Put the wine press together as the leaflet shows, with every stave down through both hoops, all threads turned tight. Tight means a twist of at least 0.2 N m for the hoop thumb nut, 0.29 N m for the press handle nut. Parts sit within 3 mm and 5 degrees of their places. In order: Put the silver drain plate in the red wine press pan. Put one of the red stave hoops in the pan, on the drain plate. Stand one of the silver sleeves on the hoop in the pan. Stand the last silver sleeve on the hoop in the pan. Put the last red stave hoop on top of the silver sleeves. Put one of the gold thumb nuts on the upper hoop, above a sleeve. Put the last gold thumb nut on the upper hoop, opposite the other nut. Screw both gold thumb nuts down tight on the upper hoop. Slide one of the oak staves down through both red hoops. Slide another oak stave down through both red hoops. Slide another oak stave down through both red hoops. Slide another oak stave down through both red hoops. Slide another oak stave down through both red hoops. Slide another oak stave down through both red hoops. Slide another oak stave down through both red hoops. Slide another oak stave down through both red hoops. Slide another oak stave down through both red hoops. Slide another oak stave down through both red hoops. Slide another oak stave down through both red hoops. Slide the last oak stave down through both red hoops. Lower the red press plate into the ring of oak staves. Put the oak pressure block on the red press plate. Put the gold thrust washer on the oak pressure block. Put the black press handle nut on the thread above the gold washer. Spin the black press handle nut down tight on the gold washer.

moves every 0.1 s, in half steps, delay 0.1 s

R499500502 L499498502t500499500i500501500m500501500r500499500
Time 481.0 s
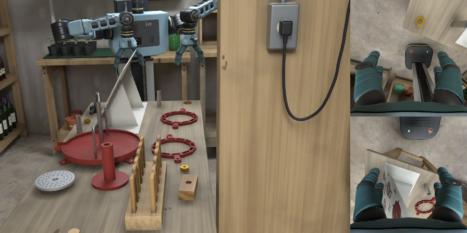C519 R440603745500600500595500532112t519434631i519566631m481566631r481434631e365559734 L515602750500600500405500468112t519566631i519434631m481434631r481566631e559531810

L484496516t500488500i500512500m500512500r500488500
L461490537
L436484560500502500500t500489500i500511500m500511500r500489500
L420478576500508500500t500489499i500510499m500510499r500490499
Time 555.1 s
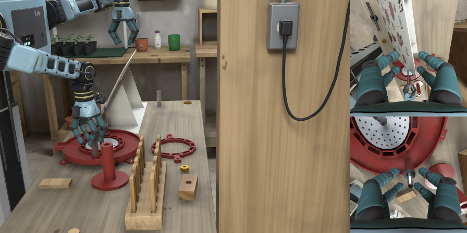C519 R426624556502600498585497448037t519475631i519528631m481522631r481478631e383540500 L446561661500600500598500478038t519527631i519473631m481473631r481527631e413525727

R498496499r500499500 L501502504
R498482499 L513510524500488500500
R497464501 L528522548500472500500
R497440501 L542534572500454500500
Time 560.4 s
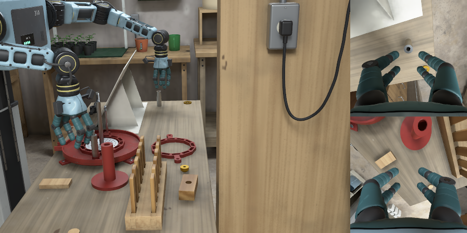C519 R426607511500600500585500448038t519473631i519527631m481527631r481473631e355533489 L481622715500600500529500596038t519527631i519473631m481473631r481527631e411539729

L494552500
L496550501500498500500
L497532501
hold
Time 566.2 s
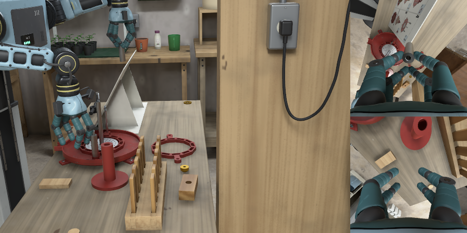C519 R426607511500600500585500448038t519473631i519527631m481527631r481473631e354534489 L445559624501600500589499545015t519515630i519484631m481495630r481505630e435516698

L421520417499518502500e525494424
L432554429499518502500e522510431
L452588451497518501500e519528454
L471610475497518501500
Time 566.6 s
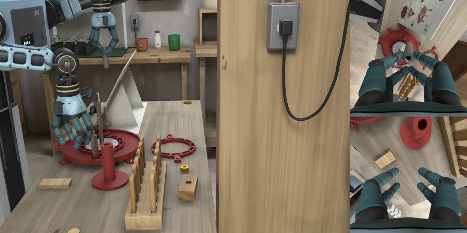C519 R426607511500600500585500448038t519473631i519527631m481527631r481473631e354534489 L433566610500600501594499535015t519515630i519484631m481495630r481505630e439517686

L486622491497516501500
L492622499497516501500
L495610502497514501500
L495590502498510499500
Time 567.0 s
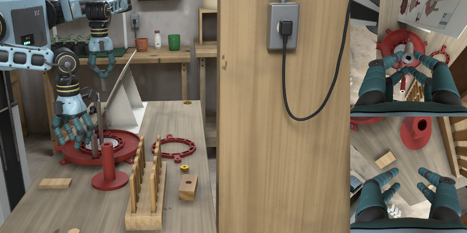C519 R426607511500600500585500448038t519473631i519527631m481527631r481473631e354534489 L432587609499600501597500525015t519515630i519484631m481495630r481505630e441527684

L497556503
hold
L497506503
hold
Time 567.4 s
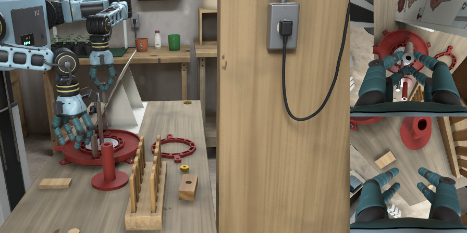C519 R426607511500600500585500448038t519473631i519527631m481527631r481473631e354534489 L431595609500600500597500523015t519515630i519484631m481495630r481505630e441530684

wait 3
L499500504
L501500504
hold
hold
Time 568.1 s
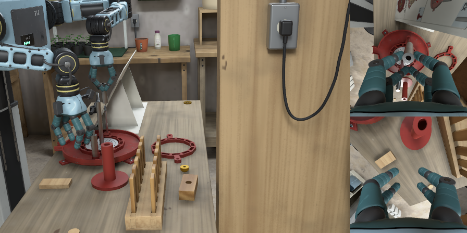C519 R426607511500600500585500448038t519473631i519527631m481527631r481473631e354534489 L431595609500600500597500523015t519515630i519484631m481495630r481505630e441530684

hold
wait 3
L496508505497500503500
L496516505495500507500
L496522505495500507500
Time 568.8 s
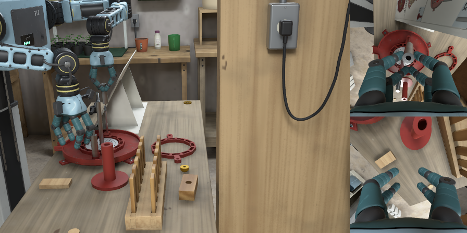C519 R426607511500600500585500448038t519473631i519527631m481527631r481473631e354534489 L431596609498600499597502523015t519515630i519484631m481495630r481505630e441531685

L497522503
L497514503
Le500496500
hold
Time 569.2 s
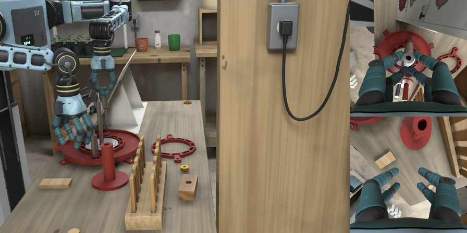C519 R426607511500600500585500448038t519473631i519527631m481527631r481473631e354534489 L431599609497600498597504523015t519515630i519484631m481495630r481505630e441533686

hold
hold
L499522502t500487496i500525487
L500548500
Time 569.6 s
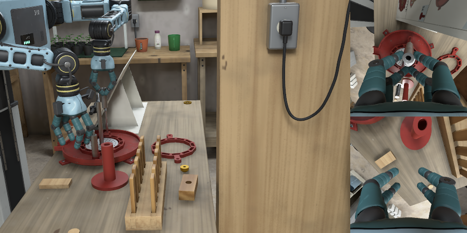C519 R426607511500600500585500448038t519473631i519527631m481527631r481473631e354534489 L431600609497600498597504523015t519515630i519485631m481495630r481505630e441533686

L500568500
L497576501
L497580503500500500500
L497580503
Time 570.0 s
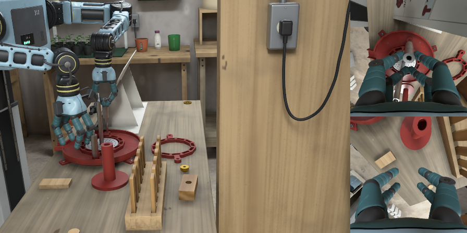C519 R426607511500600500585500448038t519473631i519527631m481527631r481473631e354534489 L431613609496600498597504523015t519516631i519485631m481495630r481505630e441539684

L497570501
L497556501e500520489
L499534504e500508494
L499516502e501502498
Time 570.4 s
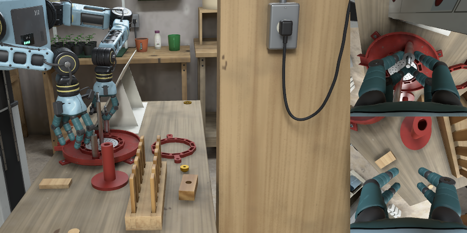C519 R426607511500600500585500448038t519473631i519527631m481527631r481473631e354534489 L431624609496600498597504523015t519516631i519485631m481495630r481505630e441544682

Le499504502
hold
hold
Lt500489496i500518492m500515492r500485492
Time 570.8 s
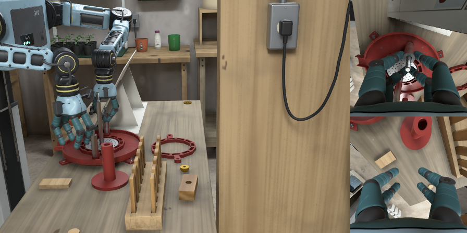C519 R426607511500600500585500448038t519473631i519527631m481527631r481473631e354534489 L431624609497600498597504523015t519516631i519485631m481495630r481505630e441544682

Lt500496499i500506498m500505498r500495498
Lt500501500i500499500m500499500r500501500
Lt500504500i500497500m500497500r500503500
Lt500506500i500496500m500495500r500505500
Lt500511500i500489500m500484500r500515500
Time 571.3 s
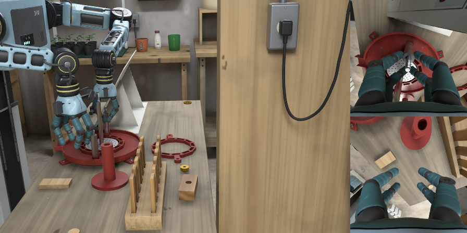C519 R426607511500600500585500448038t519473631i519527631m481527631r481473631e354534489 L431625609496600498597504523020t519518631i519482631m481493631r481508630e441544682

Lt500507500i500490500r500515501
Lt500502500i500495500m500487500
Li500501500
Li500502500m500497500r500503500
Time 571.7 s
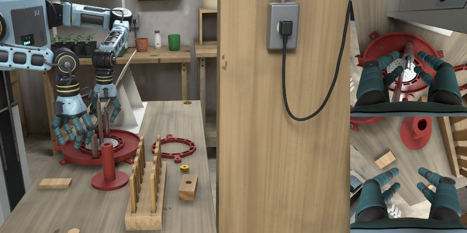C519 R426607511500600500585500448038t519473631i519527631m481527631r481473631e354534489 L431625609496600498597504523036t519526631i519474631m481478631r481522631e441544682

L499496502
L499478504
L499456504
L501426504
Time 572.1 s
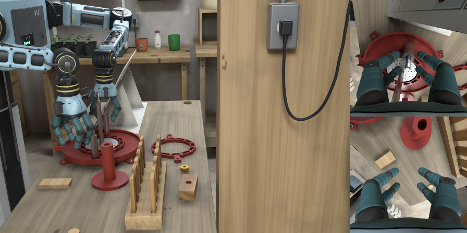C519 R426607511500600500585500448038t519473631i519527631m481527631r481473631e354534489 L431623609496600498597504523033t519524631i519476631m481476631r481524631e441543683

L501404503t500496500i500504500m500504500r500496500
L503384503501504498500t500496499i500506499m500506499r500494499
Re504500499 L502374507503506499500t500496500i500504500m500503500r500497500e500438513
L502372518503508499500t500495498i500508498m500507498r500492498e495434520
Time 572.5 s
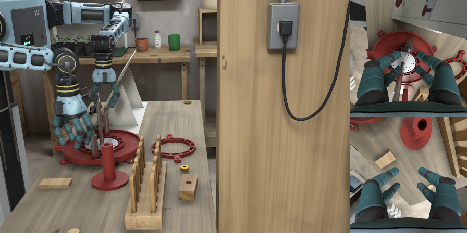C519 R426607511500600500585500448038t519473631i519527631m481527631r481473631e354534489 L432605609497600498597503522026t519521631i519479631m481480631r481520631e441534686

L508376532502510501500t500501500i500500501m500499500r500500501
L514388558502510501500t500500501r500501500
L520402581503512499500i500497501m500497501r500503501
L526420600503512499500m500499501
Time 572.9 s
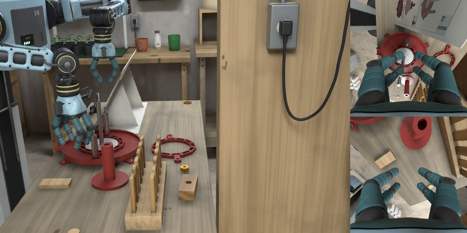C519 R426607511500600500585500448038t519473631i519527631m481527631r481473631e354534489 L434584616498600498599502517023t519520631i519481631m481481630r481519631e438525695

L528436612503512499500
L530446619503510499500
L531448621503510499500t500500499e432496597
L531450621503510499500e430500585
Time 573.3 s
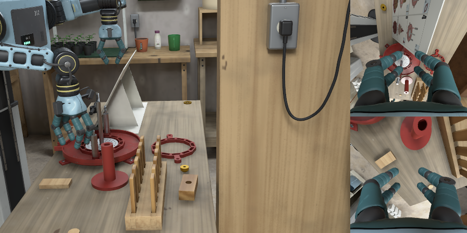C519 R426607511500600500585500448038t519473631i519527631m481527631r481473631e354534489 L439572635499600499599501510024t519520632i519480631m481480631r481520631e427524714

L530450619503510499500e429504575
L528454607503508499500e436506560
L522462593503506499500
L515476560
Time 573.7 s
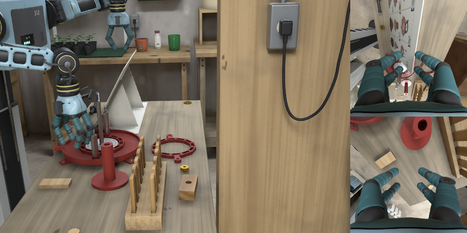C519 R426607511500600500585500448038t519473631i519527631m481527631r481473631e354534489 L445564655500600499600500504024t519520631i519480631m481480631r481520631e415525726

hold
hold
L499498502502500501500
hold
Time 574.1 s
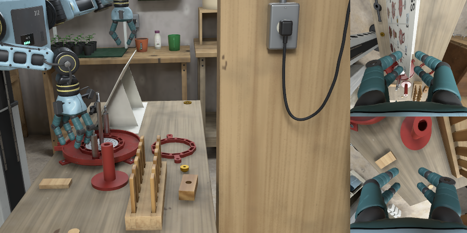C519 R426607511500600500585500448038t519473631i519527631m481527631r481473631e354534489 L446562661500600500600500503024t519520631i519480631m481480631r481520631e413525728

hold
B502497507
B504491519
B508485533
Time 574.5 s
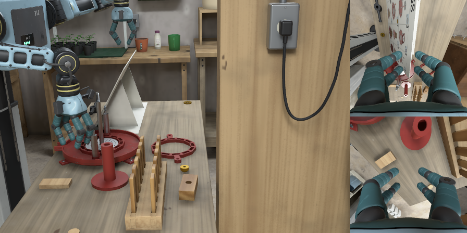C519 R428606512501600500586499449038t519473631i519527631m481527631r481473631e358534488 L446561662500600500600500505024t519520631i519480631m481480631r481520631e411525727

B511479545
B514474555
B516470564
B518468571
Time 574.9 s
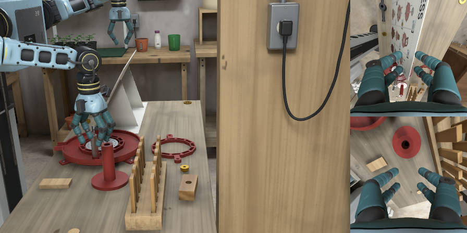C519 R445607514500600500592500462038t519473631i519527631m481527631r481473631e382534480 L442562665500600500598500519024t519520631i519480631m481480631r481520631e397525725

B520466575
B520465577
B520465576
B519467572
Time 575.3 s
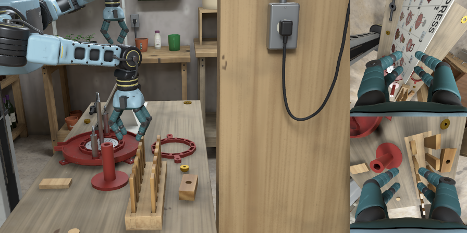C519 R471607524500600500599500483038t519473631i519527631m481527631r481473631e417534476 L434562670500600500592500540024t519520631i519480631m481480631r481520631e377525719

B517470565
B514474557
R495496502500500500500 B512479547
L495500502 B509484535
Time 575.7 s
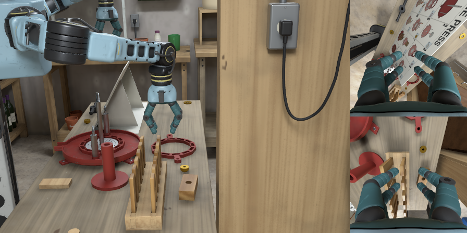C519 R491607535500600500600500502038t519473631i519527631m481527631r481473631e445534479 L428562672500600500583500556024t519520631i519480631m481480631r481520631e363525711

B505490522
hold
R496498501
hold
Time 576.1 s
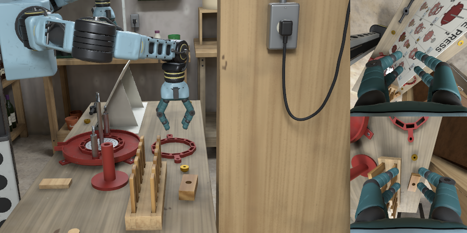C519 R496607540500600500600500507038t519473631i519527631m481527631r481473631e451534480 L426562673500600500579500561024t519520631i519480631m481480631r481520631e360525709

hold
hold
hold
hold
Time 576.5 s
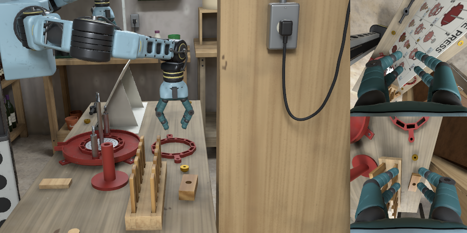C519 R496607540500600500600500507038t519473631i519527631m481527631r481473631e451534480 L425562673500600500579500561024t519520631i519480631m481480631r481520631e360525709

hold
R498498506
R508504532
R517510565500498500500
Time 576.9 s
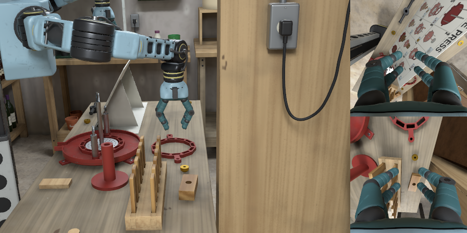C519 R496607540500600500600500507038t519473631i519527631m481527631r481473631e452534481 L425562673500600500579500561024t519520631i519480631m481480631r481520631e360525709

R527514597
R532518615500496500500
R533522624501496498500
R531530623501494498500e558512612
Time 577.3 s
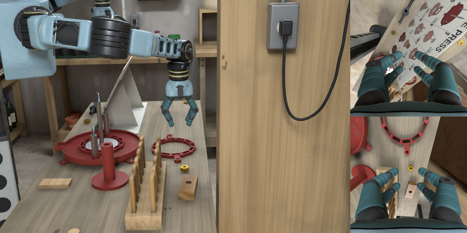C519 R501610557499600500600501509038t519473631i519527631m481527631r481473631e464535497 L426562673500600500579500561024t519520631i519480631m481480631r481520631e360525709

R530544619
R529560610501496498500
R525578598503496499500
R521590584503496497500
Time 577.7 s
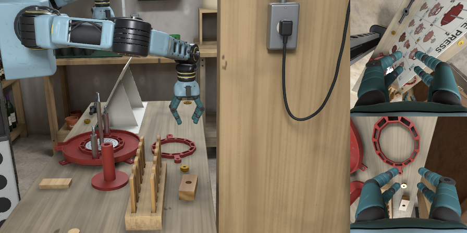C519 R507618578499600499599501511038t519473631i519527631m481527631r481473631e471541518 L425562673500600500579500561024t519520631i519480631m481480631r481520631e360525709

R516594563503496497500
R509586541
R503556520
hold
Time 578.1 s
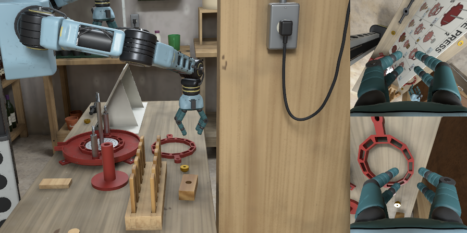C519 R510634589499600500599501513038t519473631i519527631m481527631r481473631e471550531 L425562673500600500579500561024t519520631i519480631m481480631r481520631e360525709

hold
R499500497
hold
R501504498
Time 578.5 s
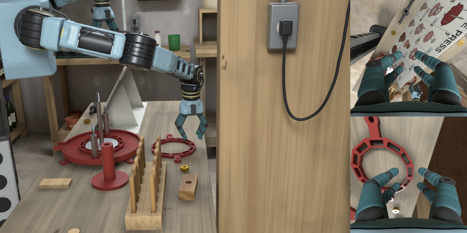C519 R510636590500600500599500513038t519473631i519527631m481527631r481473631e471550531 L425562673500600500579500561024t519520631i519480631m481480631r481520631e360525709

R501520498
R501540498e496518524
R501552498
R501550498
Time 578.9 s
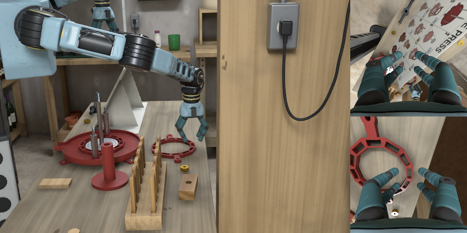C519 R510641590500600500599500513038t519473631i519527631m481527631r481473631e470553534 L425562673500600500579500561024t519520631i519480631m481480631r481520631e360525709

R498534499
hold
hold
Rt500505500i500495500m500495500r500505500
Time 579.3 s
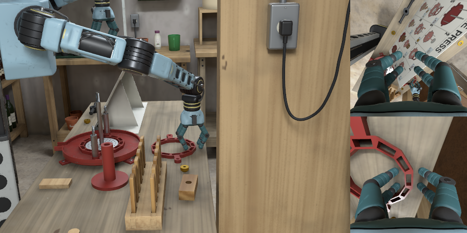C519 R511646590500600500599500513038t519473631i519527631m481527631r481473631e469555536 L425562673500600500579500561024t519520631i519480631m481480631r481520631e360525709

hold
Rt500505500i500495500
Rt500505500i500495500m500495500r500505500
Rt500505500i500495500m500495500r500505500
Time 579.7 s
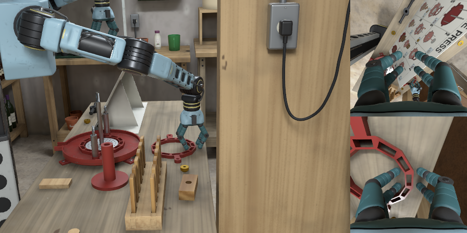C519 R511646590500600500599500514030t519477631i519523631m481524631r481476631e469555536 L425562673500600500579500561024t519520631i519480631m481480631r481520631e360525709

Rt500505500i500495500m500495500r500505500
Rt500506500i500495500m500495500r500505500
Rt500506500i500495500m500495500r500505500
Rt500503500i500495500m500494500r500505500
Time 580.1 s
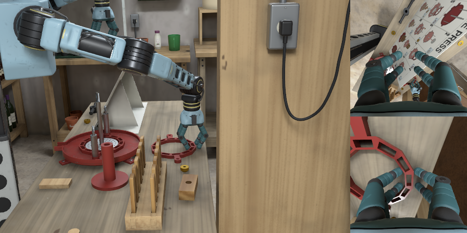C519 R510645590500600500599500514020t518482631i519518631m481521631r481481631e469555536 L425562673500600500579500561024t519520631i519480631m481480631r481520631e360525709

Rt500500499i500499500m500495500r500505500
R499506496498500499500m500494500r500505500
Rt500503499i500497499m500498499r500502499
Rt500516494i500479491m500480491r500520491
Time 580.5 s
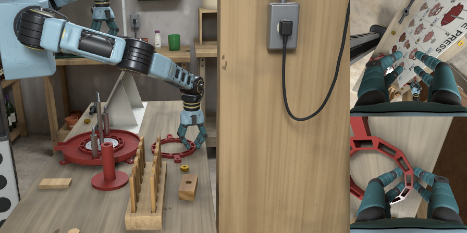C519 R511645590500600500599500514019t518481631i519517632m481517632r481484632e469555536 L425562673500600500579500561024t519520631i519480631m481480631r481520631e360525709

Rt500527487i500463477m500464478r500536477
Rt500533480i500454464m500455465r500544465
Rt500531481i500455465m500456466r500543466
Rr500542467
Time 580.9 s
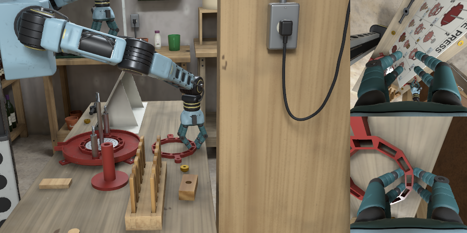C519 R511646590501600500599499514013t518485630i519515630m481515630r481487630e469555536 L425562673500600500579500561024t519520631i519480631m481480631r481520631e360525709

Rt501530482i500456466
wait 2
R495488496
R491470495
R480442497500502500500
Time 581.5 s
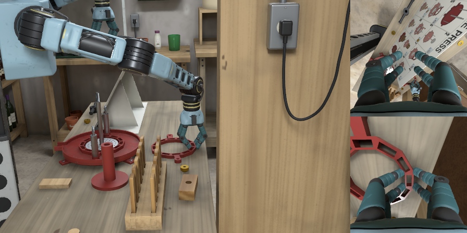C519 R510644590501600500599499514013t517485630i519515630m481515630r481487630e470554534 L425562673500600500579500561024t519520631i519480631m481480631r481520631e360525709

R463422496
R446406496499504502500
R438396495499504502500e508442448
R434392494499506502500e505440451
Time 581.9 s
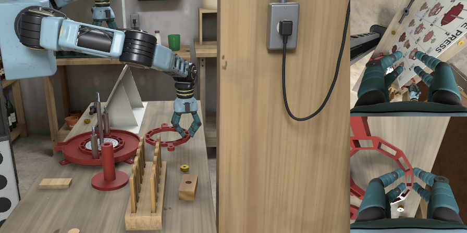C519 R503629589502600500599498512013t517485630i519515630m481515630r481487630e472545525 L425562673500600500579500561024t519520631i519480631m481480631r481520631e360525709

R430392494499506502500e502442458
R426394493501506504500e499448461
R422396494501506504500
R420398493499506504500
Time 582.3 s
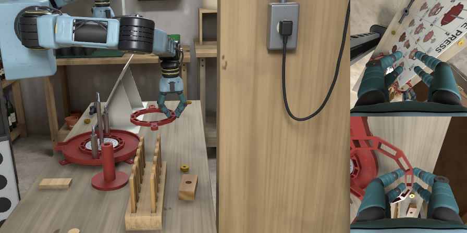C519 R490611589502600501600498508013t517485630i519515630m481515630r481487630e471535516 L425562673500600500579500561024t519520631i519480631m481480631r481520631e360525709

R417398494499508504500
R417400494
R415404493499506504500
R407416493499506502500
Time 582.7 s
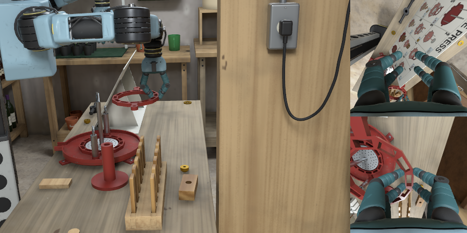C519 R476593588501600501600499504013t517485630i519515630m481515630r481487630e470528512 L425562673500600500579500561024t519520631i519480631m481480631r481520631e360525709

R398438494497508501500e497466497
R394486492t502529483i499456465m499457466r499542467
R398534494499506504500
R411576494499506504500
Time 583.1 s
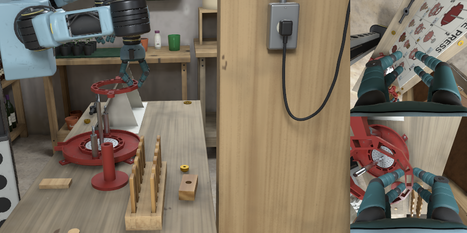C519 R458589587502600500600498501013t518485630i519515630m481515630r481487630e470525512 L425562673500600500579500561024t519520631i519480631m481480631r481520631e360525709

R426594493
R444590495
R462574495501502503500
R478546496
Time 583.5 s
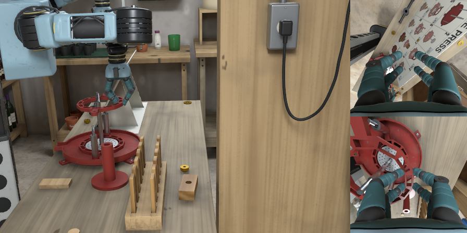C519 R447605586501600499600499498013t518485630i519515630m481515630r481487630e471533516 L425562673500600500579500561024t519520631i519480631m481480631r481520631e360525709

hold
hold
hold
hold
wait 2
